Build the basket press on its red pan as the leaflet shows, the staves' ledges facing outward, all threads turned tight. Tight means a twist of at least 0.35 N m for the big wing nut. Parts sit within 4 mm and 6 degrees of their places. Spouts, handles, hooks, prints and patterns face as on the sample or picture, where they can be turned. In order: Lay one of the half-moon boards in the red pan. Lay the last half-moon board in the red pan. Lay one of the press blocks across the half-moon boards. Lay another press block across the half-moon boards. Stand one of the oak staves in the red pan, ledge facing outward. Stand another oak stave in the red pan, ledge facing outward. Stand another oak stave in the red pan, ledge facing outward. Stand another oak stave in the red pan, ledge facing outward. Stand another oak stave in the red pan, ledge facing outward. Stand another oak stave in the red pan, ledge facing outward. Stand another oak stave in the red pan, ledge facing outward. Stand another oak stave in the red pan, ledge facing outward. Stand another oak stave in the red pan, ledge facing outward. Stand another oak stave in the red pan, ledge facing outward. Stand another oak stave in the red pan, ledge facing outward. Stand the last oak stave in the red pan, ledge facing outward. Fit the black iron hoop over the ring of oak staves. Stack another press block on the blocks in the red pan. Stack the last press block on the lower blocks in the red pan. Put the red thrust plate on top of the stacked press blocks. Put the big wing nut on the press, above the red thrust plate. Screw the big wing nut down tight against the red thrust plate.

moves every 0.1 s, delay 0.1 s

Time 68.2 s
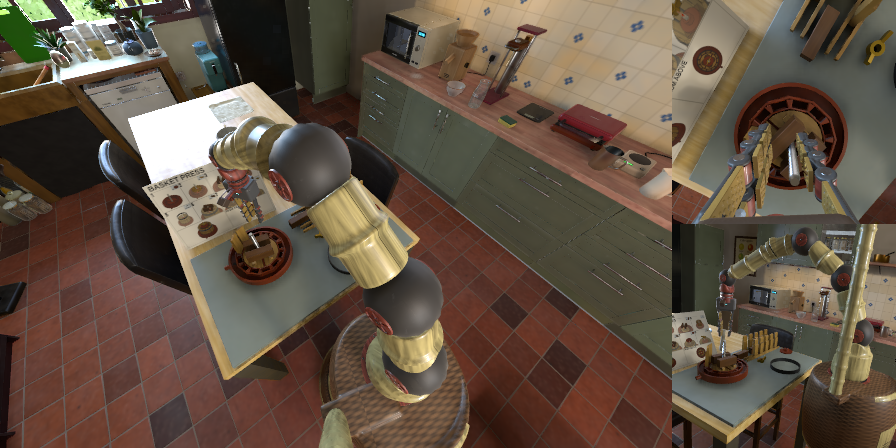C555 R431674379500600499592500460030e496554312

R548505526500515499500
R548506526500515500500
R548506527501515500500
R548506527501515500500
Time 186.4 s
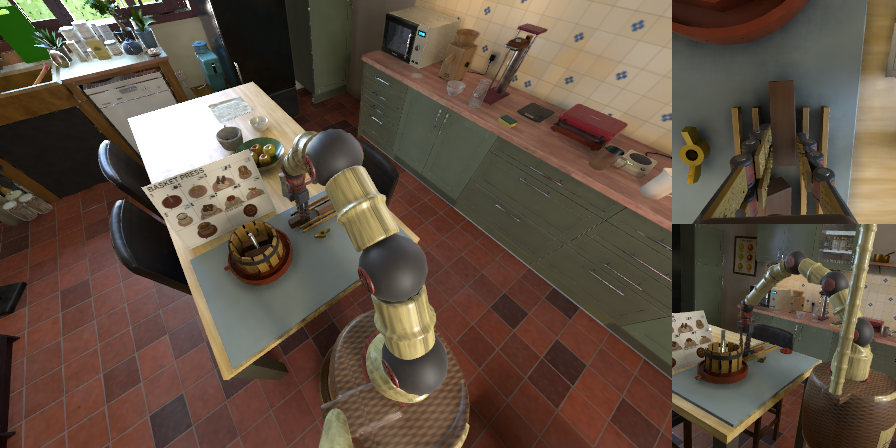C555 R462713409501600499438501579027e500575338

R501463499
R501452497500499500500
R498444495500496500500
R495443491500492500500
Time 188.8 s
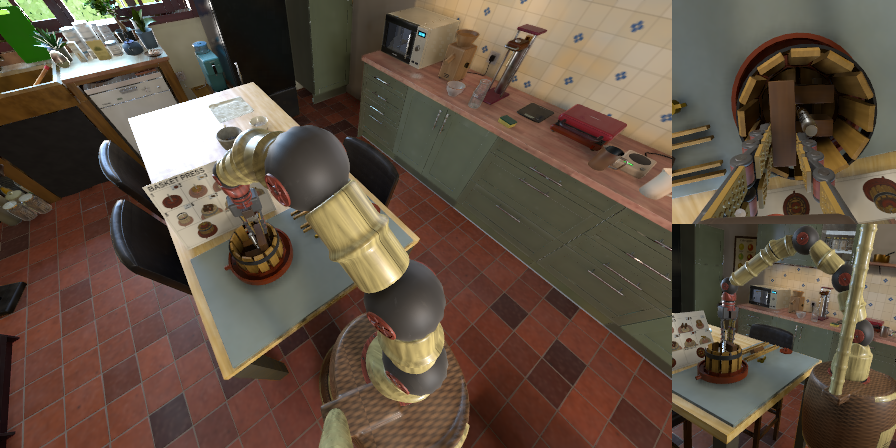C555 R428682368501600501409501458027e492554308

hold
hold
hold
hold
hold
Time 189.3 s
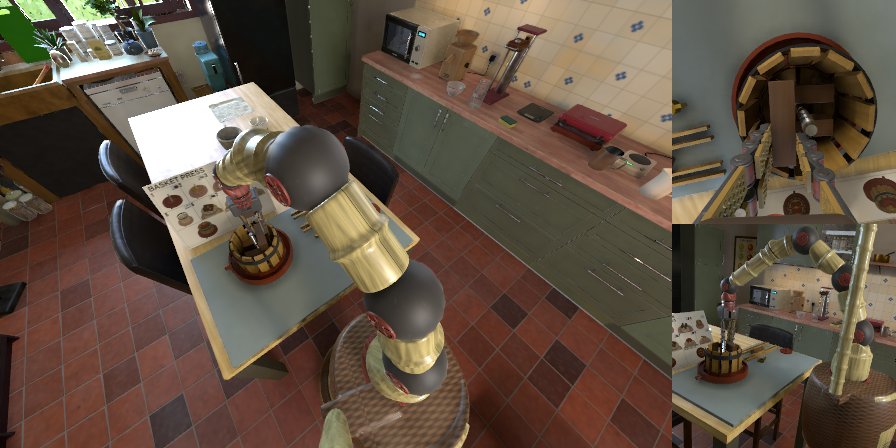C555 R428682369501600500409501458027e492554308

R502502499
R501506499499500500500
R501509499
R501508499
R502508499
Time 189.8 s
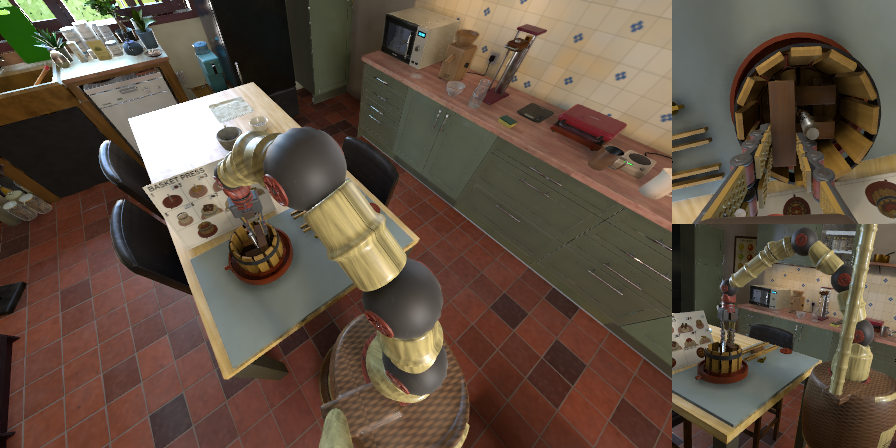C555 R428686369501600499409501458027e491556309

R502506499
R501503499
hold
hold
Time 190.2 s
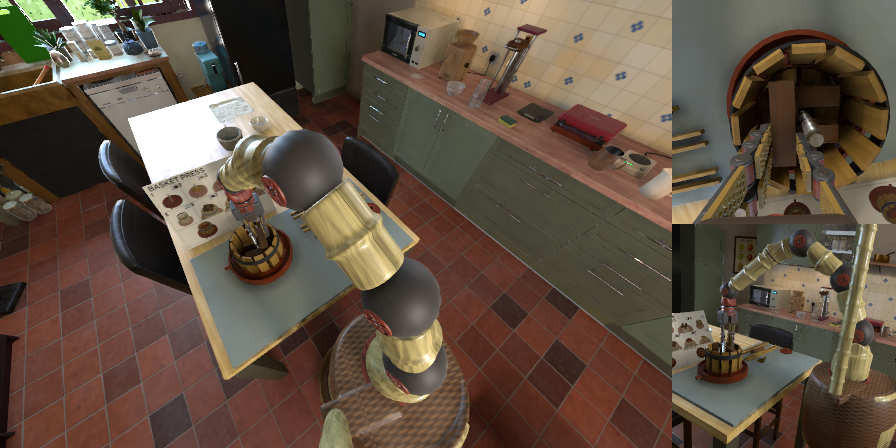C555 R428688368501600500409501458027e490557310

hold
R502498499500500500510
R502498499500500500507
hold
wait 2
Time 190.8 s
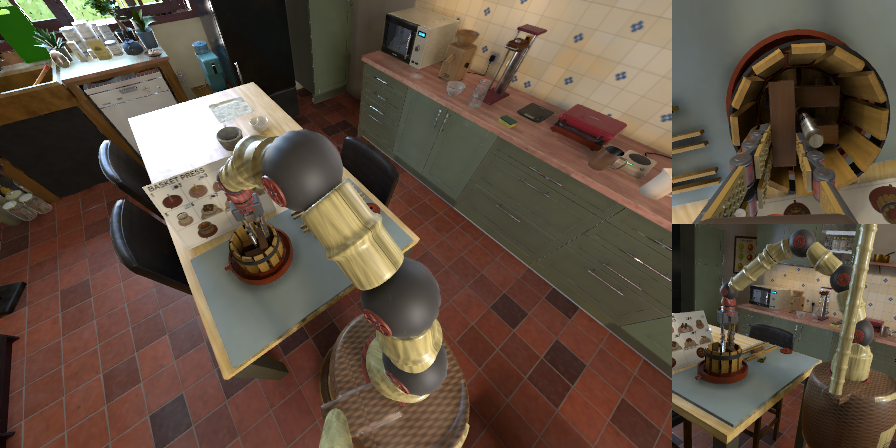C555 R428688368501600500409501458031e490557310

hold
R501494500
R501487500
R504478502500502500500
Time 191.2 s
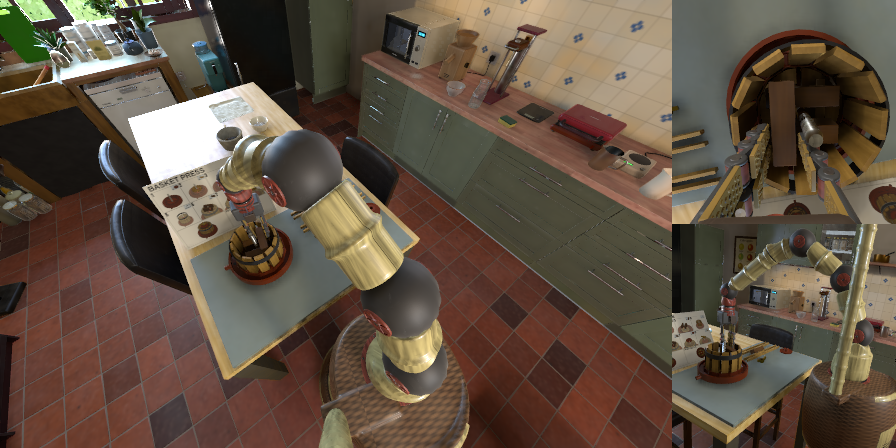C555 R428687368501600499409501458034e491556309

R510472506500505500500
R518473514500511500512
R528482523500517500500
R534494530500522500500
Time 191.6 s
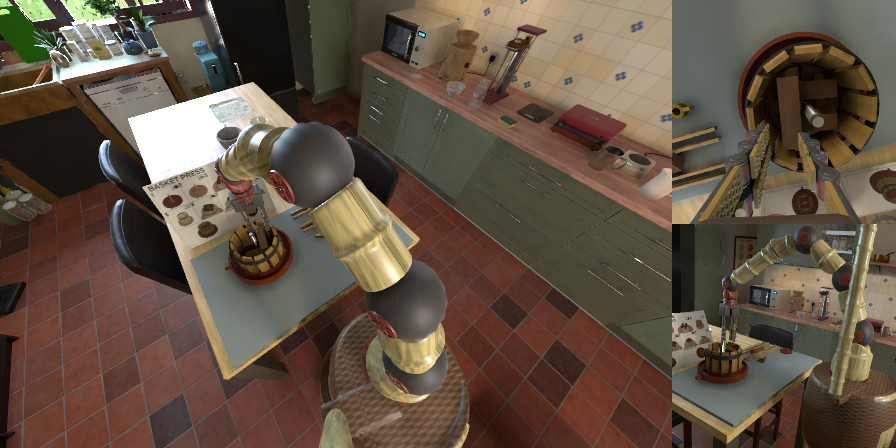C555 R433678373501600500405501469034e496552310

R536502533500524500500
R537508533500525500500
R537511531500524500500
R537512530501524500500
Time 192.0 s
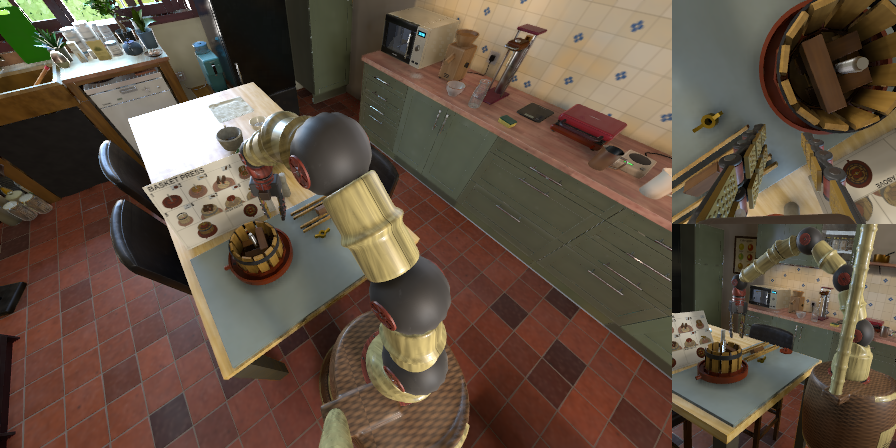C555 R447680386500600499400500503046e501554316

R537512530501524499500
R537512531501524499500
R536513531500524500500
R536513531500524500500
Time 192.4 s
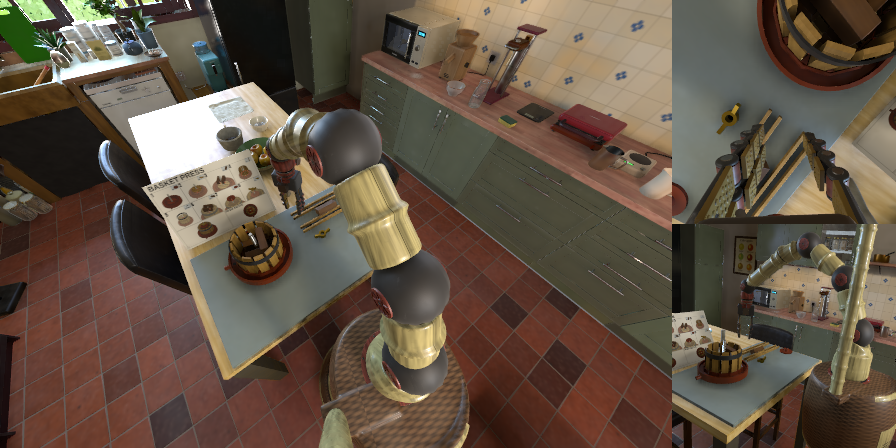C555 R461685400501600499407501537046e506558325

R536513531501523500500
R536513531501523499500
R536514530501524499500
R536515531501524500500
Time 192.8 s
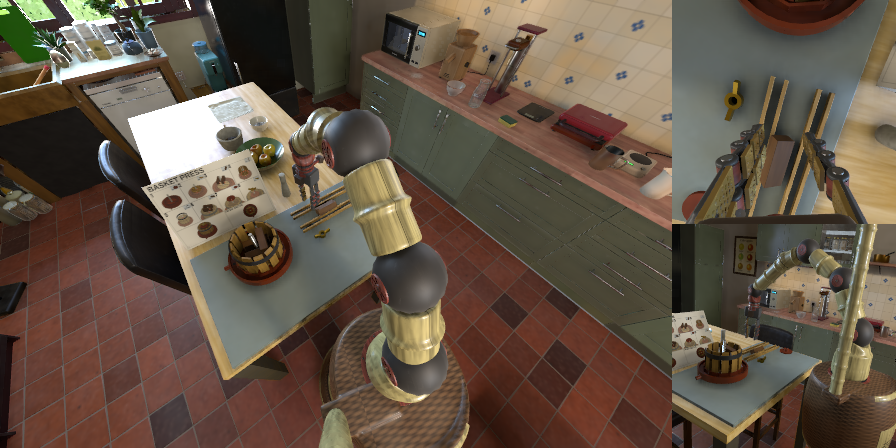C555 R475692413501600498425502566046e511564334

R535516530501523500500
R532517527501521500500
R527517523501517500500
R519515515501512500500
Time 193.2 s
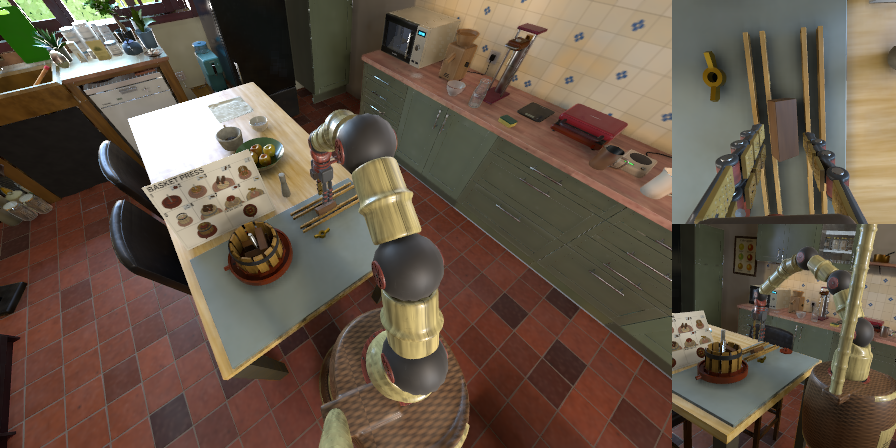C555 R488700425500600499450501587046e516572342

R510513507501506500500
R504509501501502499500
hold
hold
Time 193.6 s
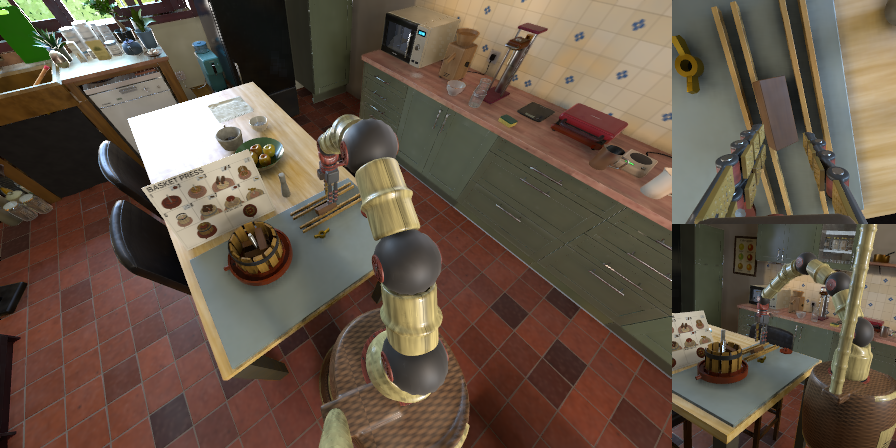C555 R492705428501600499457501590046e516575345

hold
hold
hold
R501499499500503501540
R500499498500508502540
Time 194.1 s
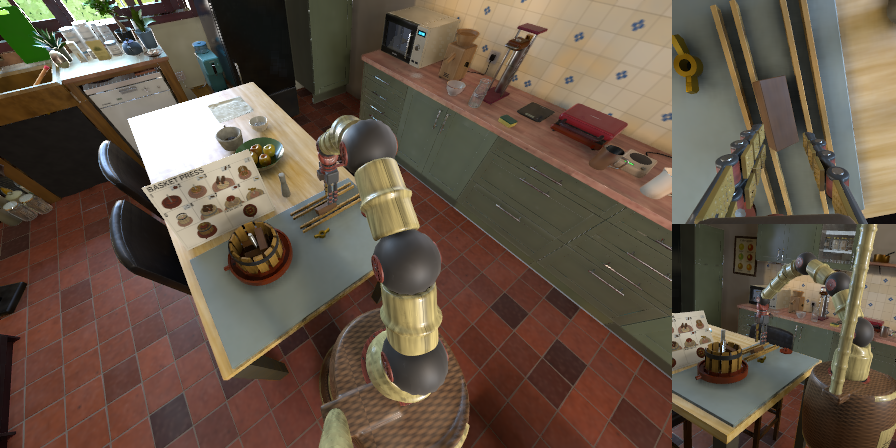C555 R492705428501600499457501590046e516575345

R500499497501514503540
R499499496501519504540
R499499495501525505540
R498500494502529506540
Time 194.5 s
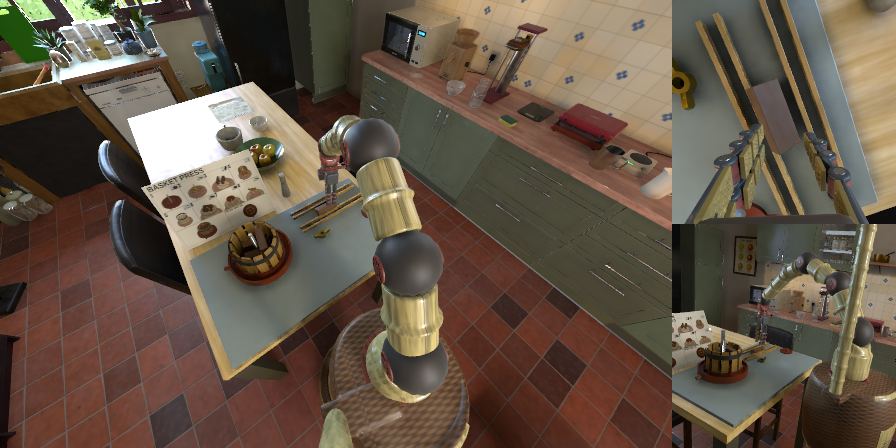C555 R491705427496600501479499598055e518573343

R498500493502532506540
R498499493502534507540
R498500494502534507540
R498500494502534507532
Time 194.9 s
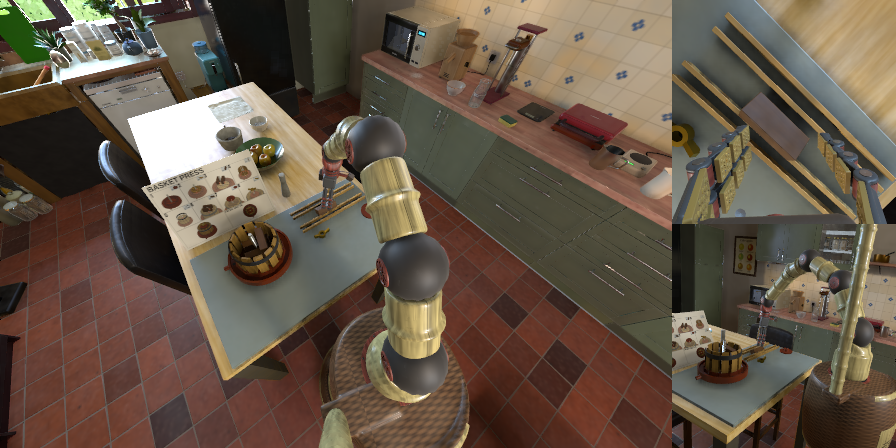C555 R490706425489599507526496596089e520570340

R498500494502533507500
R498500494501531506500
R498499495501527505500
R499500496501522505500
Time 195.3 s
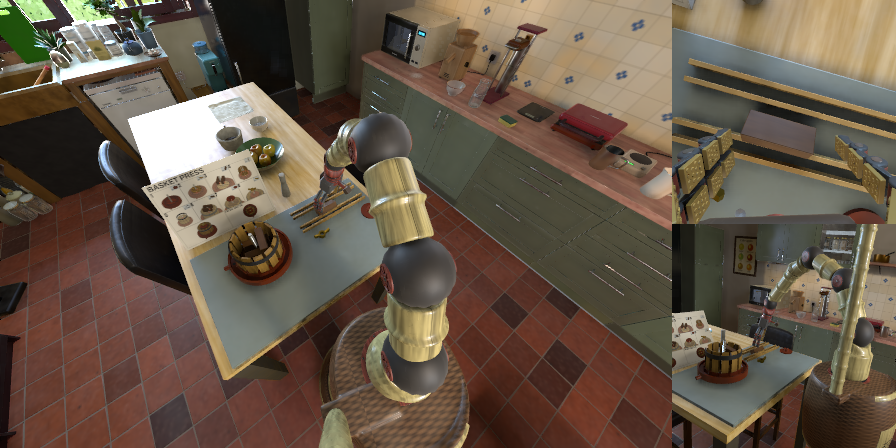C555 R489707423486598516567498574117e520567337

R499500496501516504500
R500499497501510502500
hold
R501498499500501500500
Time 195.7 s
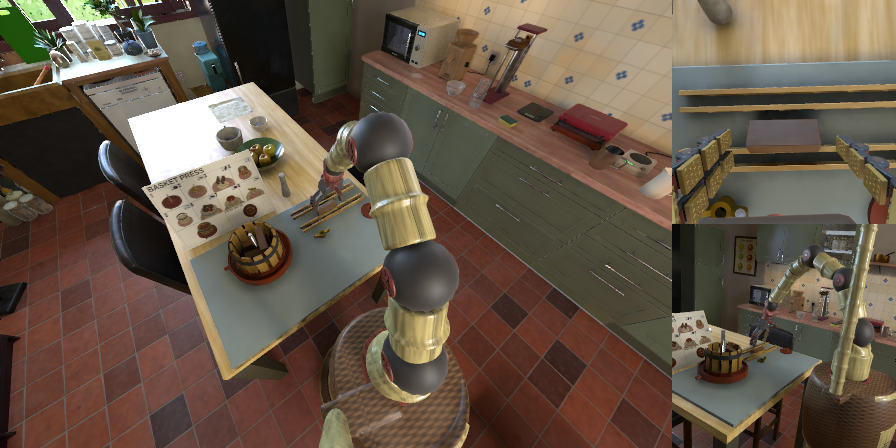C555 R488707422486597520581500558117e519566335

hold
hold
R501503500500500500500
R500509500500501500500
R500517499
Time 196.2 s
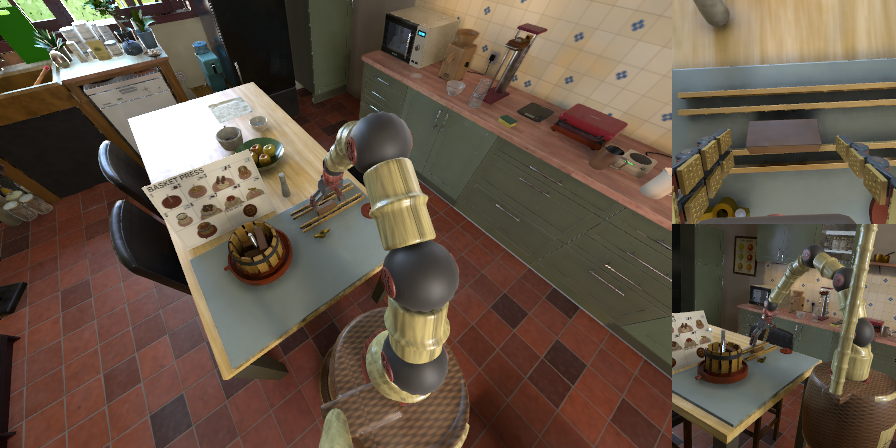C555 R488708422486597520582500558117e519567337

R500520499
R501517499
R501511499500500500500
R502505498
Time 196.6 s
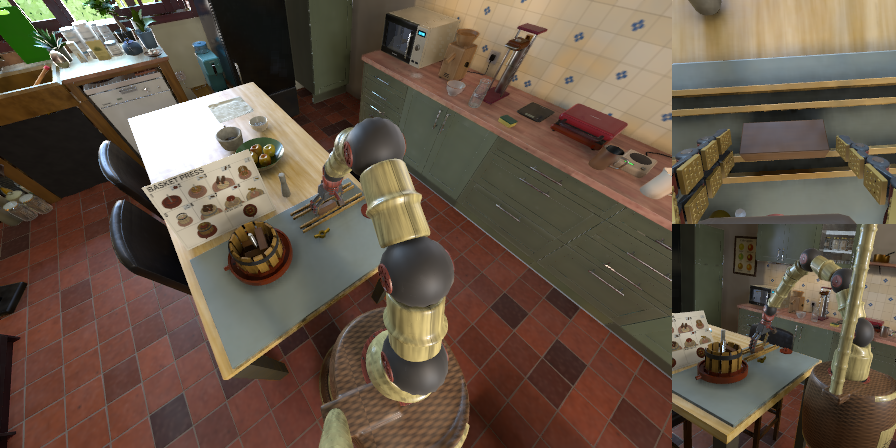C555 R488716422486597520582500557117e518571339

hold
R501498499
R501498499500500500460
R501498499500500500460
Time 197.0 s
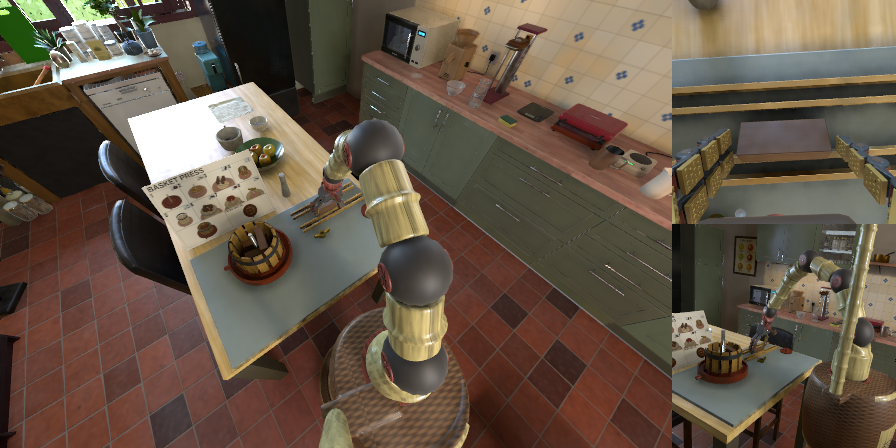C555 R488717422486597520582500557117e518572340

R501498499500500500460
hold
hold
R501499499500500500460
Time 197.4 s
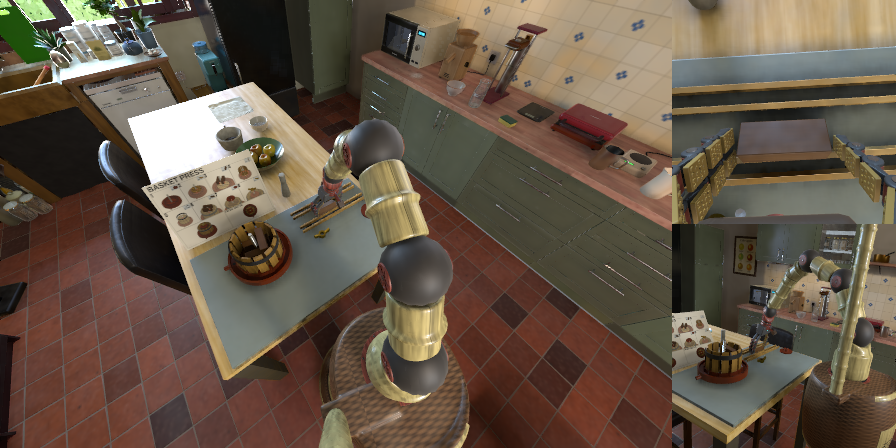C555 R488717422487597520582500557104e518572340

R501499499500500500460
R501499499500500500490
R501499499500500500490
R501499499500500500490
